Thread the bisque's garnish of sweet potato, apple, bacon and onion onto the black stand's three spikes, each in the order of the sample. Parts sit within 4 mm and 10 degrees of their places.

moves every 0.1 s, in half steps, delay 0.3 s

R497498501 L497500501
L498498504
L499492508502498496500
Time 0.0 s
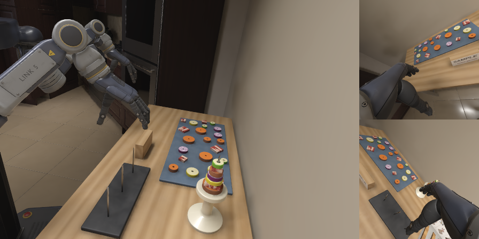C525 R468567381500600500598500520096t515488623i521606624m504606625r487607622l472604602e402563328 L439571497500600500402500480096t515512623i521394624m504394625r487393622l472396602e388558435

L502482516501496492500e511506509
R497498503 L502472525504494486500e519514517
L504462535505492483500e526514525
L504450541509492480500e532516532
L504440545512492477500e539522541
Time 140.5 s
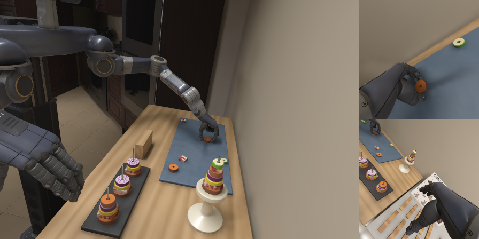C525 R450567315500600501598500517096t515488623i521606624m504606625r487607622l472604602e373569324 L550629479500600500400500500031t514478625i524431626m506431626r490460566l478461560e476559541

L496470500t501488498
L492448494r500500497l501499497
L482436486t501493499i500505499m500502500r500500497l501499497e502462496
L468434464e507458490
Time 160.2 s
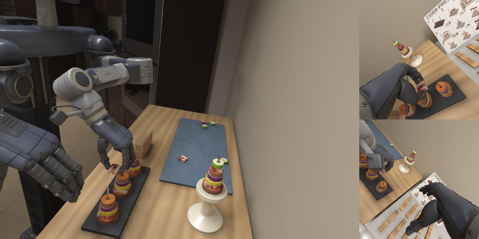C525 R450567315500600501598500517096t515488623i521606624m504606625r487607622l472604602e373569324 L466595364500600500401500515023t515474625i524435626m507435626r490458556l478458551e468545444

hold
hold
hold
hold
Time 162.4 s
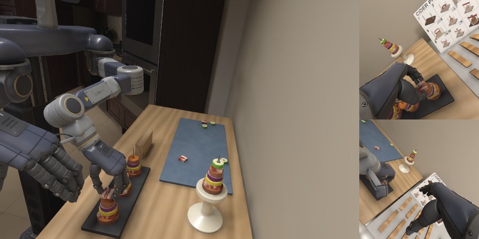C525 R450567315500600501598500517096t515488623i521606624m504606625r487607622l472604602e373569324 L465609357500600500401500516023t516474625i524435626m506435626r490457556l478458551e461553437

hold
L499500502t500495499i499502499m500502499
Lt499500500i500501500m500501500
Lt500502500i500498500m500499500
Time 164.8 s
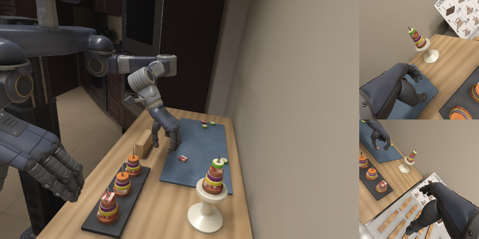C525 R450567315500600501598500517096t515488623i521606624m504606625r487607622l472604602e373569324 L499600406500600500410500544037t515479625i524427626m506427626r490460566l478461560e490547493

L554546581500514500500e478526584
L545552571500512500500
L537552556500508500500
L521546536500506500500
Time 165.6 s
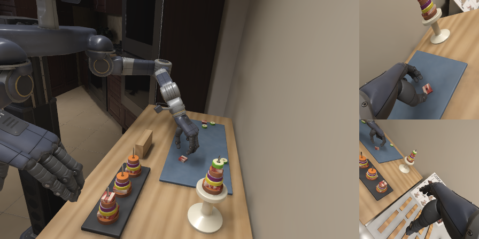C525 R450567315500600501598500517096t515488623i521606624m504606625r487607622l472604602e373569324 L519618434499600500420500560037t515479625i524427626m506427626r490460566l478461560e484559527

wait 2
L499498502
hold
L500498500
hold
L499498502
hold
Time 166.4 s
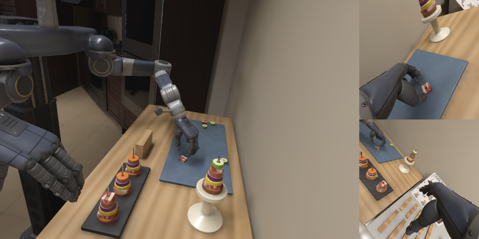C525 R450567315500600501598500517096t515488623i521606624m504606625r487607622l472604602e373569324 L519620434500600500420500560037t515479625i524427626m506427626r490460566l478461560e483561528

hold
L498522504501498498500t500494500i500506500m500506500e501506498
L498544504501494498500e501520492
L499544502t500494500i500506500m500506500e501522494
L499530502t500494500i500506500m500506500
L497516503t500495500i500506500m500506500
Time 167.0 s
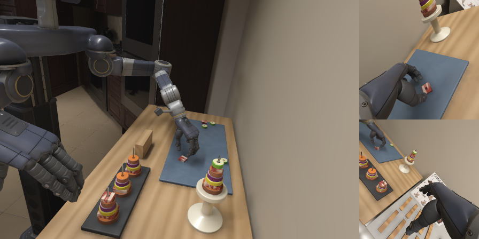C525 R450567315500600501598500517096t515488623i521606624m504606625r487607622l472604602e373569324 L519622434500600500419500559035t515478625i524428626m506428626r490460566l478461560e483561527

Lt500495499i499502499m500502499
Lt501491497i499503498m500503497r500499498l500500498
L499502502t501490497i499503498m500504497r500500497l501500497
L499488502t502489497i499505499m500506498
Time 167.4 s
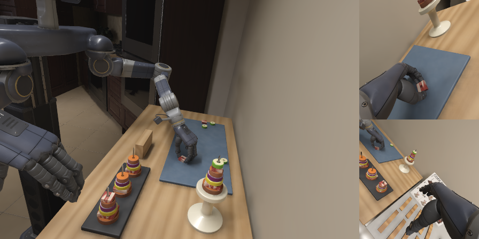C525 R450567315500600501598500517096t515488623i521606624m504606625r487607622l472604602e373569324 L519628434500600500418500557025t515474625i524434626m506434626r490460566l478461560e483565527

L499468502500498500500m500505499r500500497l501499497
L497446501498496499500t501490498r500500497
L493430497498494499500e505460498
L481416485500490500500i500506499r500500497l500500498
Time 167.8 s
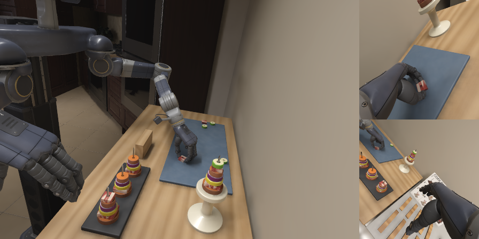C525 R450567315500600501598500517096t515488623i521606624m504606625r487607622l472604602e373569324 L519627434500600501418500557024t515473624i524434625m506434625r490460563l479461557e484563527

L467408470500488500500
L456412456500486500500e518448449
L448422449500484500500r500499498l500499498
L440438438500482500500
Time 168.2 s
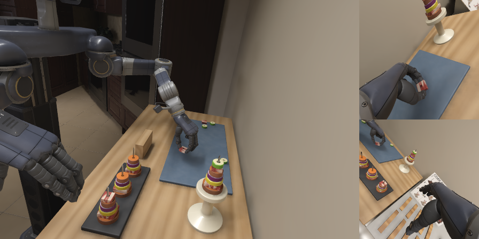C525 R450567315500600501598500517096t515488623i521606624m504606625r487607622l472604602e373569323 L516611431500600500415500552023t515473624i524434626m506434625r490460560l479460554e485554524

L432454432499482502500e516468404
L425470427499482502500r499499498l500499499e510472393
L424482425500482500500e504478388
L424492425500484500500e495486384
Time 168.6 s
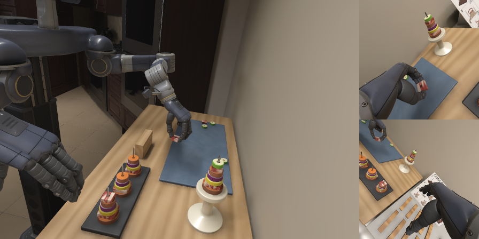C525 R450567315500600501598500517096t515488623i521606624m504606625r487607622l472604602e373569324 L507597421501600500410501543023t515473625i524434626m506434625r490459558l478459552e488547512

L424498425500484500500r500498499e486492384
L424504425500484500500e476500382
L424506425500484500500e468506385
L430510432500488500500e462506398
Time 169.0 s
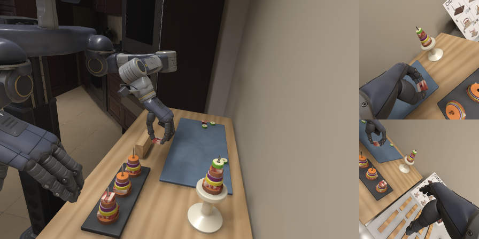C525 R450567315500600501598500517096t515488623i521606624m504606625r487607622l472604602e373569324 L490593405500600500405500530023t515473625i524434626m506434625r490458556l478458551e489542488

L438512442500490500500
L456516461
L473518477499496502500
L489512491
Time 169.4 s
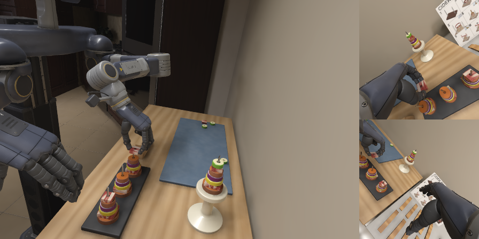C525 R450567315500600501598500517096t515488623i521606624m504606625r487607622l472604602e373569324 L474594388500600500402500519023t515473625i524434626m506434625r490457556l478458551e482542464

L496504498498500499500
hold
L498498504
hold
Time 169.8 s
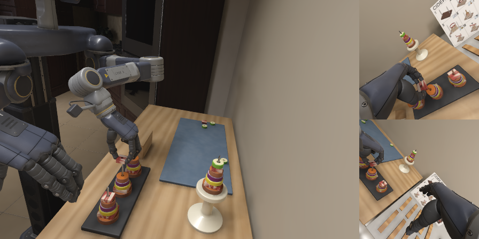C525 R450567315500600501598500517096t515488623i521606624m504606625r487607622l472604602e373569324 L468597382500600501401500516023t515473625i524434626m506434625r490457556l478458551e478545455

hold
L500504504
L502512505
L502520505
L500524504
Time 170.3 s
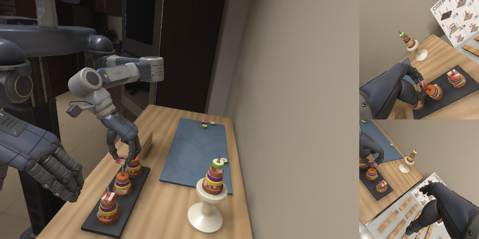C525 R450567315500600501598500517096t515488623i521606624m504606625r487607622l472604602e373569324 L468598381500600500401500516023t515473625i524434626m506434625r490457556l478458551e478545456

L499528502
L497530501e498512495
L497536503e498512495
L498536504
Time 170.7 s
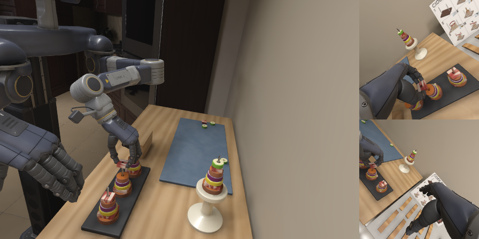C525 R450567315500600501598500517096t515488623i521606624m504606625r487607622l472604602e373569324 L469603382500600500401500516023t515473625i524434626m506434625r490457556l478458551e478548456

L498528504
L501514503
L499504502
hold
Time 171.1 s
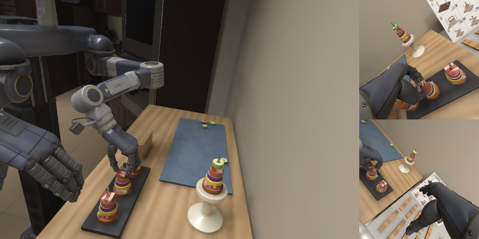C525 R450567315500600501598500517096t515488623i521606624m504606625r487607622l472604602e373569324 L468610382500600500401500516023t515473625i524434626m506434625r490457556l478458551e478550455

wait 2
L498500504t501495499i499503499m500502499
Lt500499500i500501500m500501500
Lt500502500i500498500m500498500
L499496502t500503500i500497500m500497500
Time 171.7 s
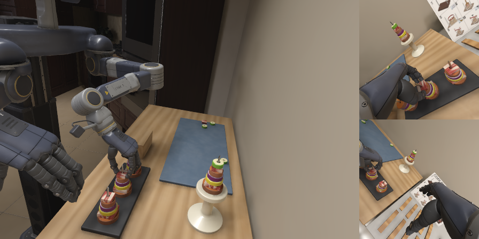C525 R450567315500600501598500517096t515488623i521606624m504606625r487607622l472604602e373569324 L468611382500600500401500516023t515473625i524434626m506434625r490457556l478458551e478551455

L499484502t500503500i500496500m500496500
L498468504t500505500i500494500m500494500r500501502l500501501
L498446504t500503500m500496500r500504504l500500503
L501432507500498500500r500501505l500501504e498462504
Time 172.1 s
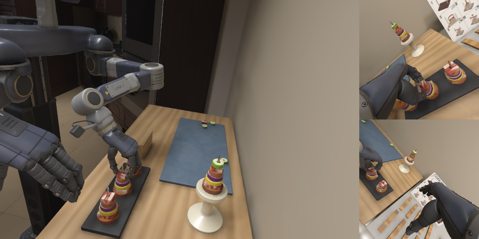C525 R450567315500600501598500517096t515488623i521606624m504606625r487607622l472604602e373569324 L468611382500600500401500516028t515475625i524432626m506432626r490457556l478458551e478551455

L515432531500492500500r500501503l501503504
L530442561500484500500i499500500r500499505l501502505
L543464585500478500500e526466564
L549486596500476500500e524458574
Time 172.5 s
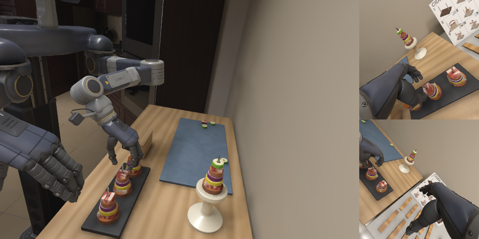C525 R450567315500600501598500517096t515488623i521606624m504606625r487607622l472604602e373569324 L469601382500600500401500515037t515479625i524427626m506427626r490459559l478459554e478546456

L552498600502474501500r500500502l500500502e522470578
L550500599502472501500e517470580
L550500599500470500500r500501501e511470579
L550500599500470500500r500501501e508482580
